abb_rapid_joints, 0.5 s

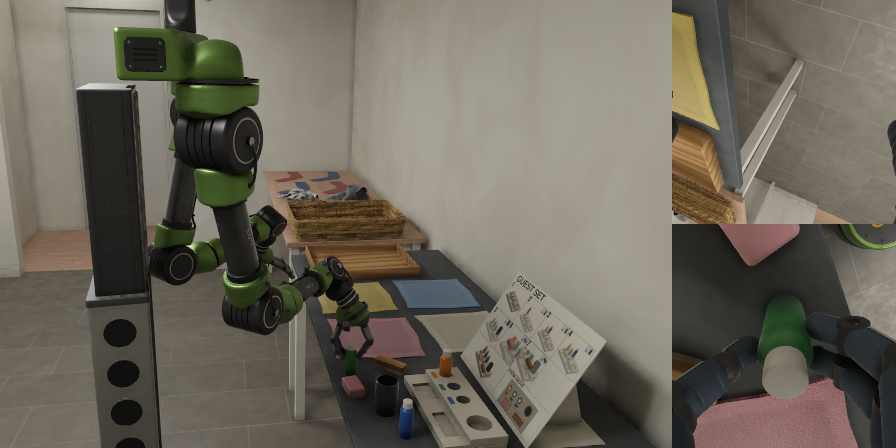R joints -47 9 80 -39 -79 -103, 444 73 865, 0 0 -100, -90 43 0, 26, tips 0 -22 146, 12 21 147, -12 20 147. L joints 33 -23 126 -28 -108 -33, 281 428 948, 33 35 -88, -94 6 -33, 126, tips 0 75 145, 12 -74 147, -12 -74 147. Torso joints 748. Base. Camera -13 -1257 1632, 28 92 -28, 96 -28 3
T_ROB_R: MoveAbsJ [-47.3,9.4,80.5,-38.9,-78.8,-103.4], vmax, fine, tool0;
T_ROB_R: g_MoveTo 25.8;
T_ROB_R: Set_thumb [0.0,-22.4,145.8];
T_ROB_R: Set_index [11.5,21.0,147.0];
T_ROB_R: Set_middle [-11.5,19.8,147.5];
T_ROB_L: MoveAbsJ [33.0,-23.2,125.7,-28.0,-108.4,-33.4], vmax, fine, tool0;
T_ROB_L: g_MoveTo 126.1;
T_ROB_L: Set_thumb [0.0,75.2,145.4];
T_ROB_L: Set_index [11.5,-74.1,146.5];
T_ROB_L: Set_middle [-11.5,-74.1,146.5];
Set_torso [748.4];
Set_base [0.0,0.0,0.0];

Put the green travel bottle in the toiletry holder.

T_ROB_R: g_MoveTo 8.2;
T_ROB_R: Set_thumb [0.0,-7.6,140.6];
T_ROB_R: Set_index [11.5,10.6,144.0];
T_ROB_R: Set_middle [-11.5,8.1,142.8];
